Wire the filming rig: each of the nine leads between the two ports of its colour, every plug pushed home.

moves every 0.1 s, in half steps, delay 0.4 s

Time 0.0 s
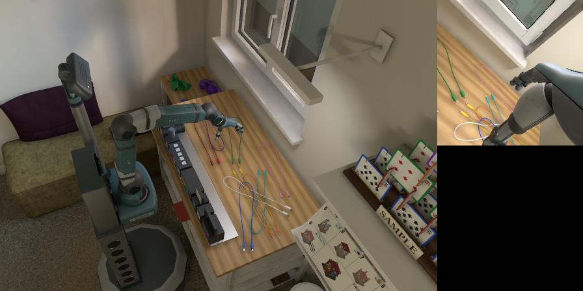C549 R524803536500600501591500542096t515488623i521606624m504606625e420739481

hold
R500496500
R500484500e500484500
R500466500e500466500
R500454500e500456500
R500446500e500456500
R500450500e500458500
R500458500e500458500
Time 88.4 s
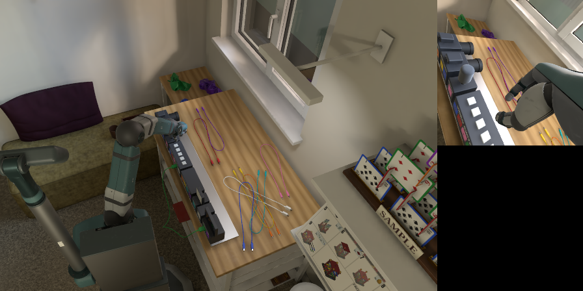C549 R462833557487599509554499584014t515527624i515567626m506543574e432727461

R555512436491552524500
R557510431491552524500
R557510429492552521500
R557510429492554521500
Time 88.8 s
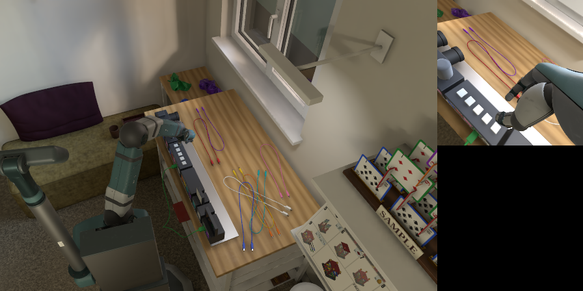C549 R470836547467594511579521557014t515527624i515567626m506543574e435727460

R557510429492556521500
R557510429492556521500
R555510430492554518500
R554510431492554518500
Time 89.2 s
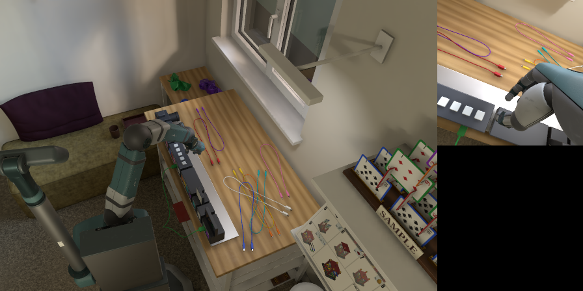C549 R481838534457588521590539521014t515527624i515567626m506543574e439726456

R554510431492556518500
R553510430492556518500
R551510431492556515500
R550510432492556515500
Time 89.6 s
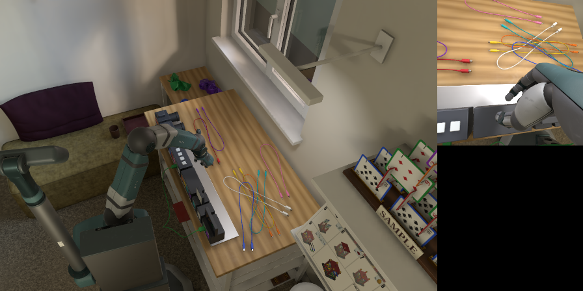C549 R492840519456583535583552481014t515527624i515567626m506543574e444726452

R550508432490556516500
R549508435489556515500
R549508435489556515500
R548508436489556515500
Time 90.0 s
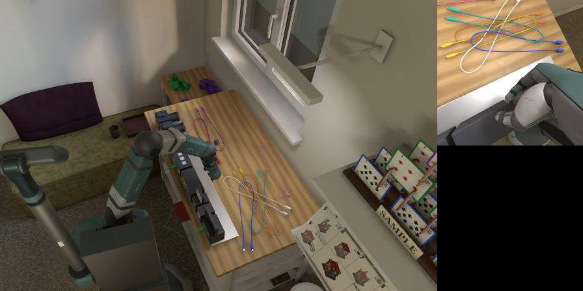C549 R502842507462580546564559451014t515527624i515567626m506543574e450727449

R548508436488556513500
R548508436488556513500
R549508438486554515500
R548508439486554515500
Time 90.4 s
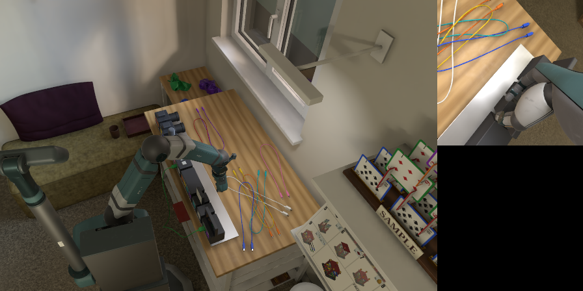C549 R515844491476580555525559424014t515527624i515567626m506543574e457730446

R549508441485554513500
R551508439483556515500
R552508438482556513500
R554510437482554513500
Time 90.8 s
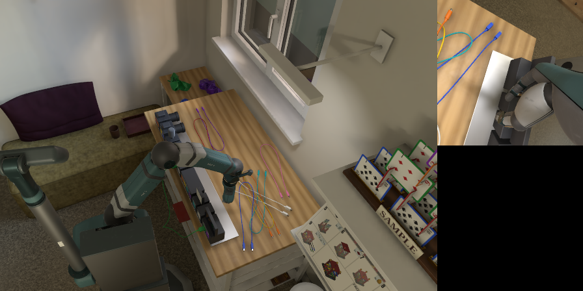C549 R526846476491584554485552416014t515527624i515567626m506543574e466735443

R554510437481554514500
R553512440481552514500
R549526446481546514500
R544544453482540513500
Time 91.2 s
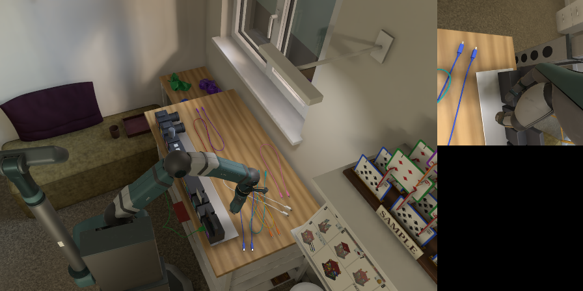C549 R538847462502590545446539425014t515527624i515567626m506543574e476743440

R538568461484534509500
R530584468487528506500
R526588472488524508500
R523582475490522506500
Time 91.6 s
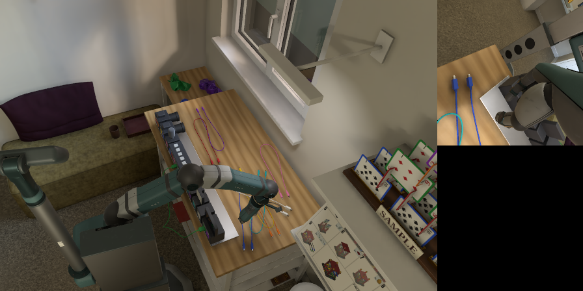C549 R549851448506596529418521447014t515527624i515567626m506543574e488757435

R518564481491516505500
R512542489494510502500
R506520495
R502506499
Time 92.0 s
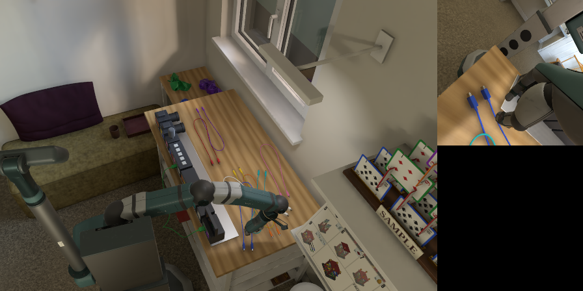C549 R556868440504598517407510465014t515527624i515567626m506543574e498779433

hold
hold
hold
hold
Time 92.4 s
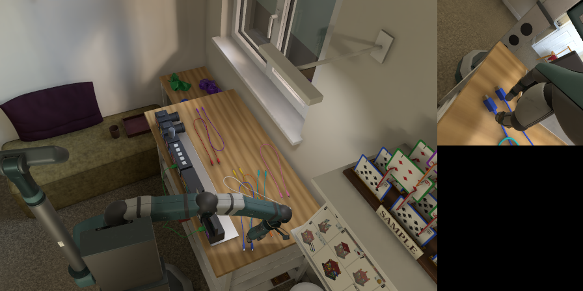C549 R559878436502599512404506473014t515527624i515567626m506543574e501794431

R497510497
R495522497500502500500
R492532497
R492538497
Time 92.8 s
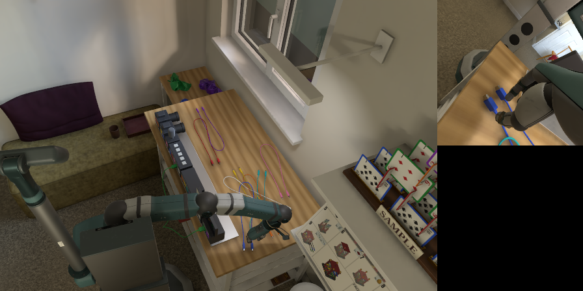C549 R559878436503599512404506473014t515527624i515567626m506543574e501793431

R495536497
R496530498
R500520500
R500514500
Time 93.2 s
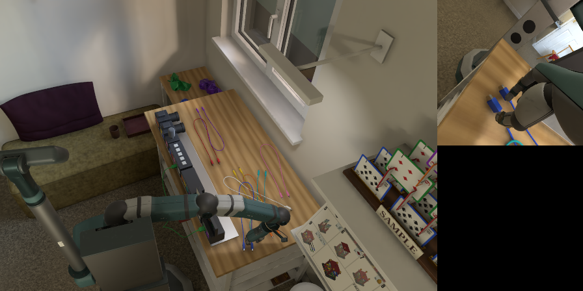C549 R558882436503599512404506473014t515527624i515567626m506543574e501795431

hold
R500502500
hold
hold
